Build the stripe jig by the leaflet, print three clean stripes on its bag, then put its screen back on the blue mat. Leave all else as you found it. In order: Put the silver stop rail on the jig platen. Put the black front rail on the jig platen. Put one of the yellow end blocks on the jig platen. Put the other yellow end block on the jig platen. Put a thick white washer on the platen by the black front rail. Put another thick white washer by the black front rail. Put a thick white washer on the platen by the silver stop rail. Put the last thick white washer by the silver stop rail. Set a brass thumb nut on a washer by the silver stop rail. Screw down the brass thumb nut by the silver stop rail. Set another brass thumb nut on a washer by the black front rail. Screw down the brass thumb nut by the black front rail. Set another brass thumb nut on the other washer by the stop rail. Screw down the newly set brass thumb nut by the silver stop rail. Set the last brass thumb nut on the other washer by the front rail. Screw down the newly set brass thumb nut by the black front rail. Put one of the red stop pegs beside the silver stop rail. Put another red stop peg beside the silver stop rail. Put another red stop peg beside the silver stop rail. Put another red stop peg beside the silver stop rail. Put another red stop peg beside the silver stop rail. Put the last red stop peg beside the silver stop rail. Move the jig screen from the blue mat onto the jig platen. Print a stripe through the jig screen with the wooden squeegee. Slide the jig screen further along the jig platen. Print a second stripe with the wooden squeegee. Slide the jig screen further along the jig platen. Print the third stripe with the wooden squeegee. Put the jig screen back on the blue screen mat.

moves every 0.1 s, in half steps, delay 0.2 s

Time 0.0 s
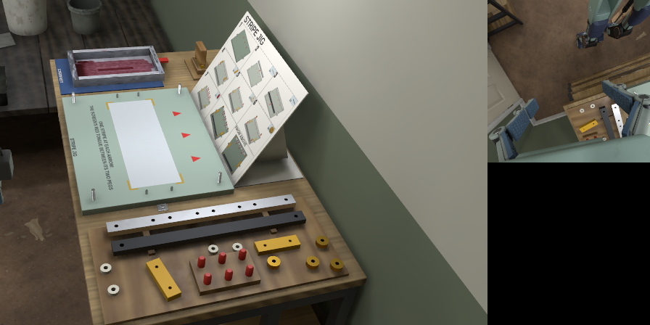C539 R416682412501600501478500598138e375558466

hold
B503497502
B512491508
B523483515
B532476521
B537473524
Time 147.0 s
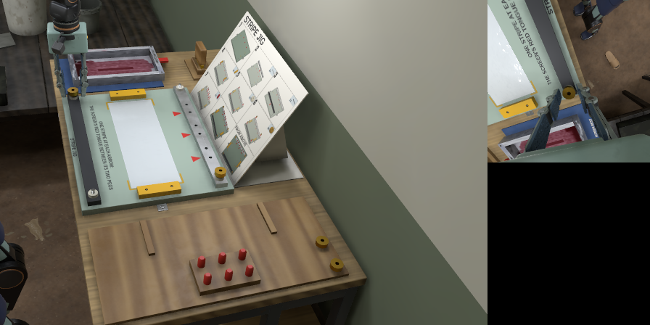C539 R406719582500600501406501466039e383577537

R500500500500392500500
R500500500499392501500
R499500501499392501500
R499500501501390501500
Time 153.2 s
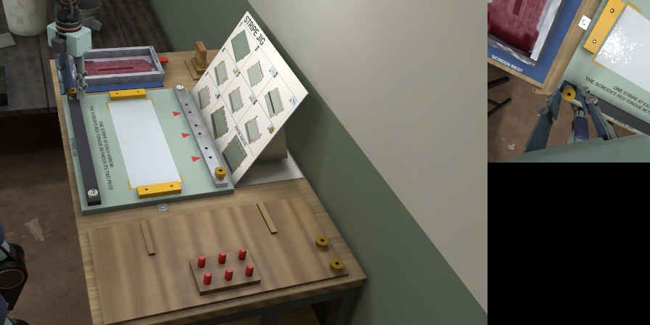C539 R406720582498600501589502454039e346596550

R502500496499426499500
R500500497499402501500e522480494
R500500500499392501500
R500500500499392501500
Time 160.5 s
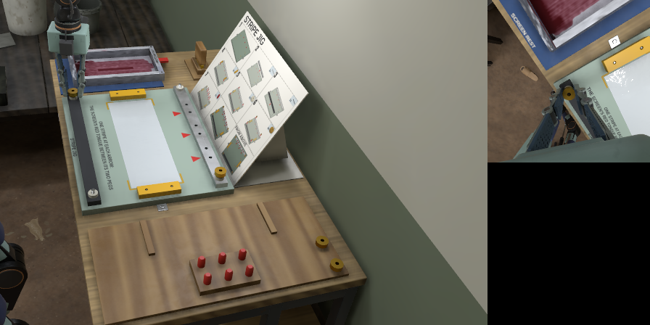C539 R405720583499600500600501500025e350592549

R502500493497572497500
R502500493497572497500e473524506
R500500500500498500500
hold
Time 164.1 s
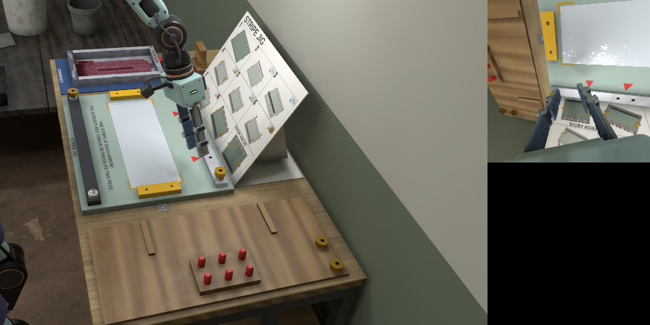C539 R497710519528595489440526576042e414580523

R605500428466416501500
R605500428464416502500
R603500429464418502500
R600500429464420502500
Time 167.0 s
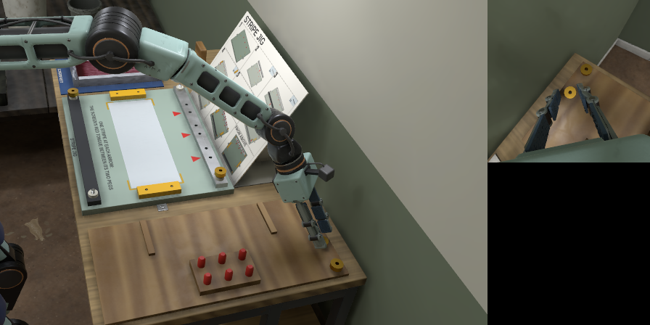C539 R568724470550585483466501406042e456623476

R500512500
R499510499
hold
hold
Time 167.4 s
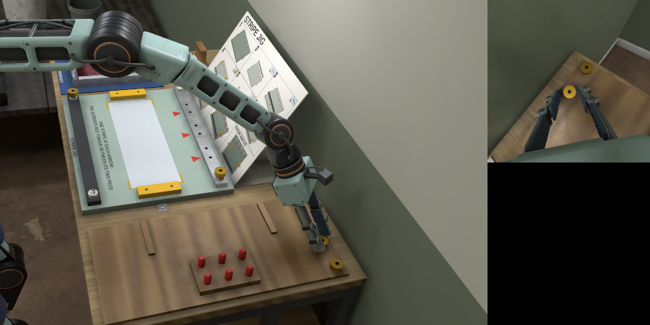C539 R568727470550585483466501406042e456625476

R500502500500500500460
R500502500500500500460
R500502500500500500460
R501502501500500500465
hold
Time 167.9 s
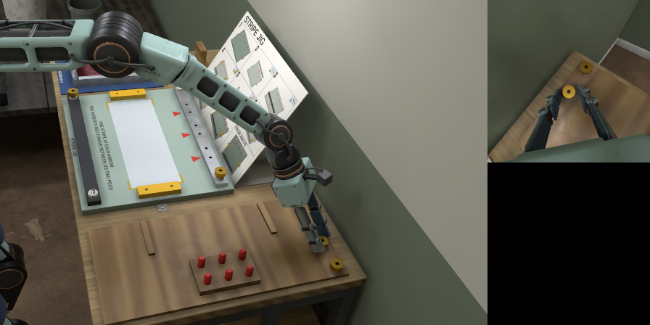C539 R568727470550585483466501406034e456626476

hold
hold
hold
R501488501
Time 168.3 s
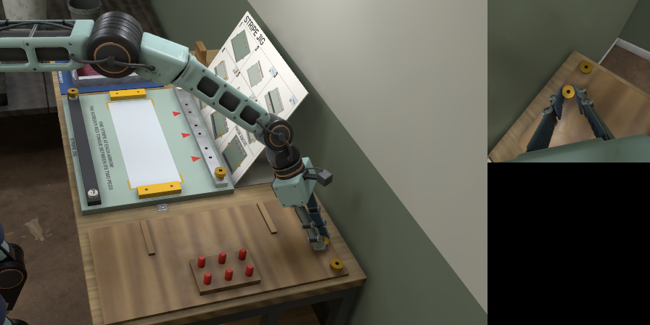C539 R568727470550585482466501406026e456626477

R500472500
R496446501
R490432507501498501500
R475434520501496501500
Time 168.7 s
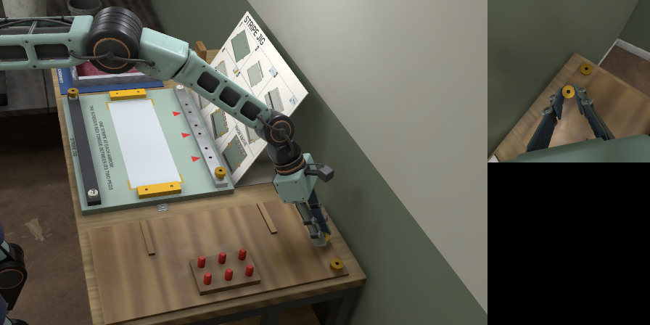C539 R568723470550585483466501406026e456624476

R456450532500494500500
R434470549500492500500
R413488559499490501500
R404498564499490501500
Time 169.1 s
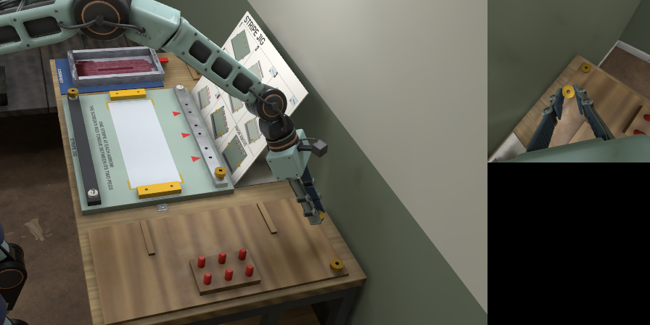C539 R560711476551585485469501405026e452608477

R397500571500488503500
R395500572500488503500
R398502572500488503500
R401504578499488501500
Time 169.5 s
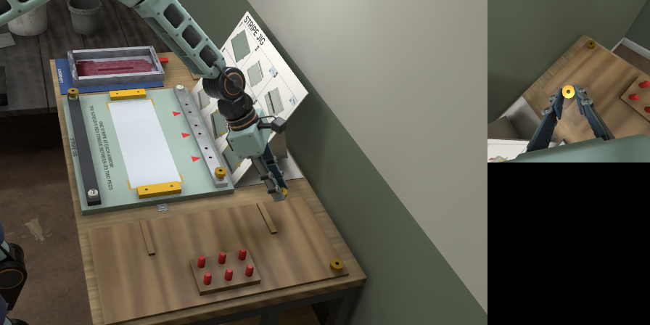C539 R540710490552585489478501403026e442591489

R409502581499490501500
R417500590499488501500
R427500598499488501500
R438502604499488501500
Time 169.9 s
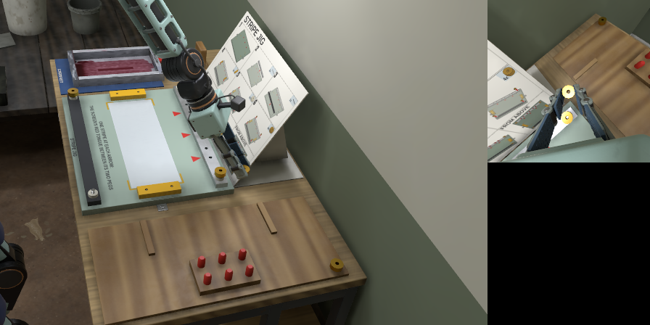C539 R519710507553585494486501401026e429583507

R447500609499490501500
R451500611500490500500
R451500616500488500500
R453500615500488500500
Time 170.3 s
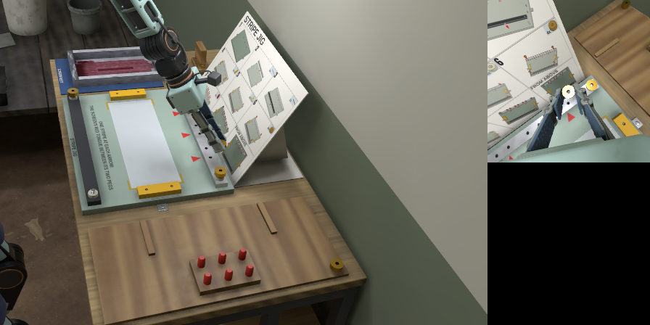C539 R505710530553585497495500400026e417581522

R453500615500488500500e455512543
R454500614500488500500e458514540
R453500615500488500500e463514536
R454498614500488500500e469516531
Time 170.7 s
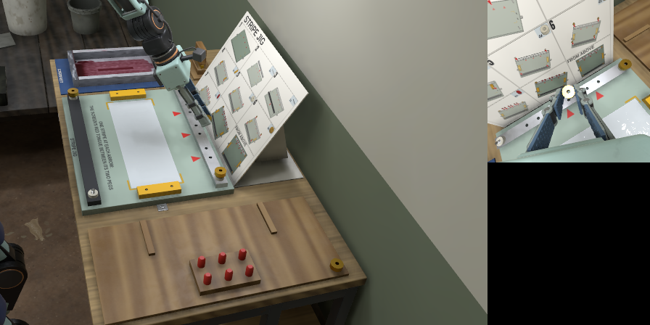C539 R495710555553585502504500400026e407583532

R454498614500488500500e471518531
R454500614501488499500
R456500612501488499500
R458500602500488500500
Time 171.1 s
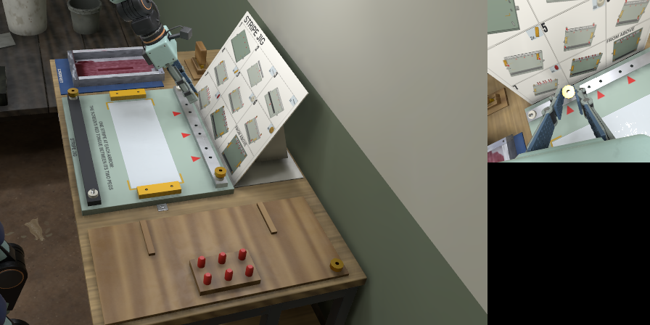C539 R485710580552585506512499401026e399587540

R466500585500490500500
R474510564503492500500
R484520539
R490524519
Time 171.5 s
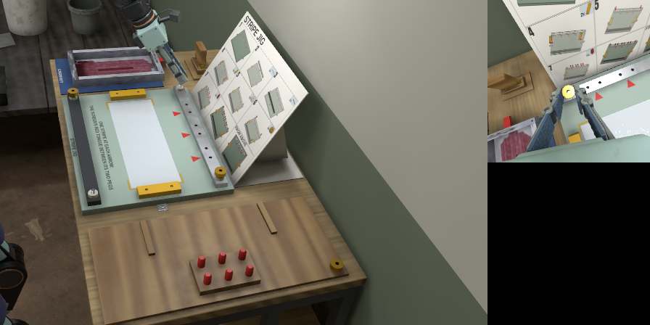C539 R476710601552585510520499402026e396592545

R497518508500498500500
R500510500
R501502499
hold
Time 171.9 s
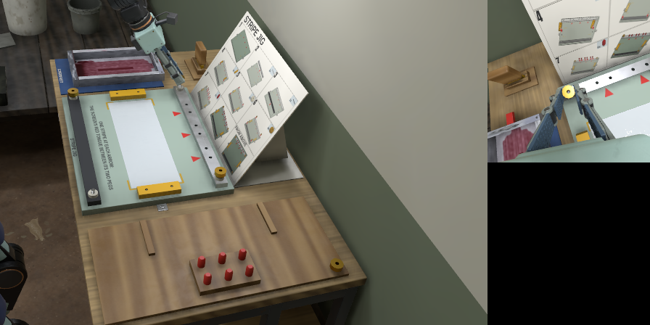C539 R474714605552585511522499402026e395596548

R500500500
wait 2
R500502503
R501504507500496500500
R501506507
R500506503501498501500
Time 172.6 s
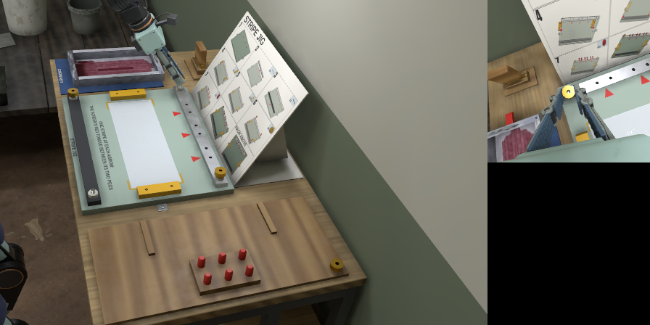C539 R474715605552585511522500402026e395597548

R500506500
R501506499
R500506500
R500504500
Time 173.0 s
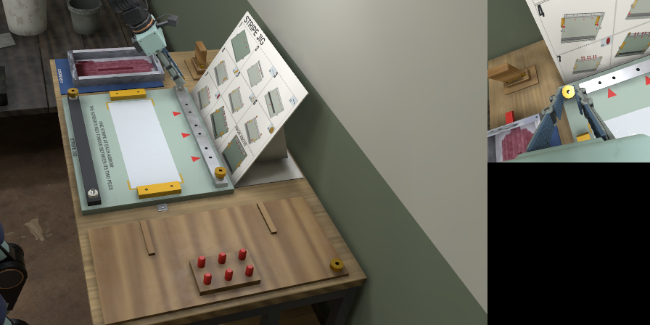C539 R475716606551585512524500403026e396598548

R500504500
R500504500
R500504500
R500504500
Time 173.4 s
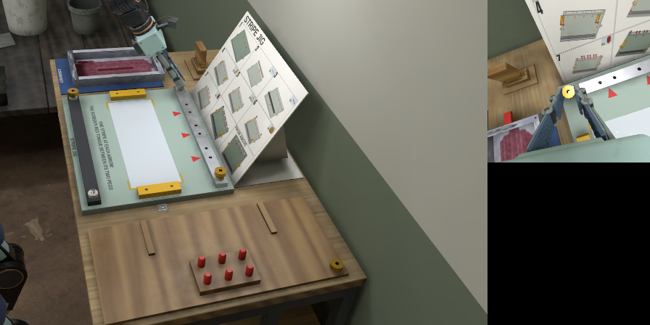C539 R475717606551585512523500403026e397598549

R500504500
hold
hold
R499502501500500500513
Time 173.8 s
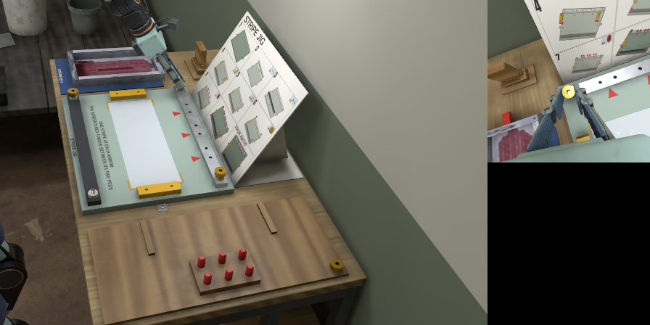C539 R475718606551585512523500403026e397599549

hold
hold
hold
R501500499498492504500
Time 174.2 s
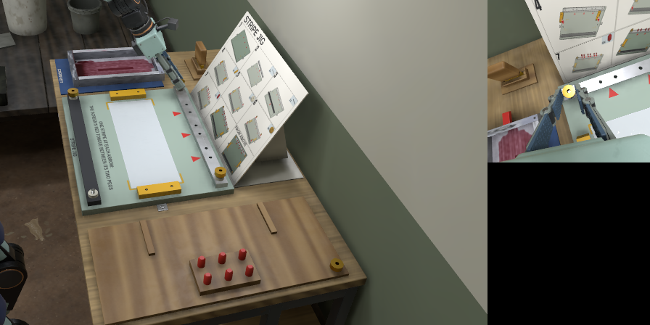C539 R475718606551585512523500403036e397599549

R501502499495476515500
R503502497491462526500
R507498499487450533500
R507496502481444536500e622536426
